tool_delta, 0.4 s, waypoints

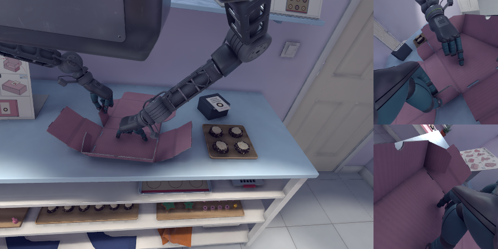R -150 610 611, -3 96 29, -100 -3 1, 70, tips 15 -13 122, 16 101 125, 6 44 74, -10 40 66. L -284 565 713, 0 100 1, -100 0 3, 0, tips 15 -38 124, 16 -52 126, 6 -43 73, -10 -40 65. Base. Camera 624, 8 64 76, 99 -13 0

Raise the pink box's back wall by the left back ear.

R503496508502500500485t504504501i503490502m500500500r500500500 L503496496500499500500t503478491i505523489m500500496r500500496 B500500500
